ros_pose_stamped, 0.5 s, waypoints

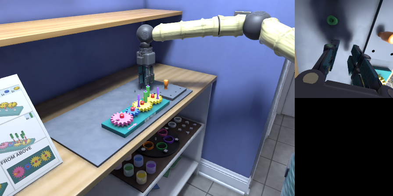R 880 -319 71, -1 1 -100, -100 4 1, 31. Base. Camera 215 474 491, 57 -69 -45, -77 -64 0
pose: {position: {x: 0.8795, y: -0.3192, z: 0.0713}, orientation: {x: 0.693, y: -0.721, z: -0.005, w: 0.001}}
gripper: {position: 0.0313}
base: {forward: 0.0000, left: 0.0000, turn_left: 0.000}

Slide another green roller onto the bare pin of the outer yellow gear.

pose: {position: {x: 0.9171, y: -0.3381, z: 0.0541}, orientation: {x: 0.732, y: -0.681, z: 0.000, w: 0.002}}
